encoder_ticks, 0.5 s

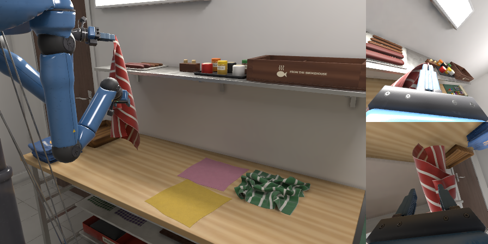R joints -7 -9 140 21 -76 -18, 482 -87 378, 72 44 -53, -52 86 1, 55. L joints -15 33 140 14 -91 -156, 567 27 682, 86 -49 -14, -39 -81 43, 2. Torso joints 841. Base. Camera -539 -1097 724, 80 52 -30, 54 -84 -2
1966,1941,3637,2287,1183,1839,55,1876,2428,3639,2212,1008,275,2,841,0,0,2048

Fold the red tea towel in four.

2073,1986,3584,2481,1100,1666,55,1936,2434,3619,2353,1013,253,0,841,0,0,2048
